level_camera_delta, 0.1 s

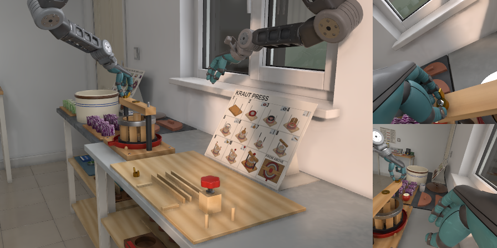R 100 154 1450, -45 89 6, -28 -20 94, 20, tips 15 29 124, 23 64 125, 6 64 126, -10 40 66. L -281 242 1676, 0 100 1, -68 1 -73, 16, tips 20 -30 124, 24 -63 126, 6 -60 125, -10 -41 62. Base. Camera 466, 0 22 97, 100 0 0

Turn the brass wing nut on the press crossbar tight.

R500500500t500500500i500499500m500500500r500500500 L500501500500519501499t494500500i500502500m500500500r500500501 B500500500
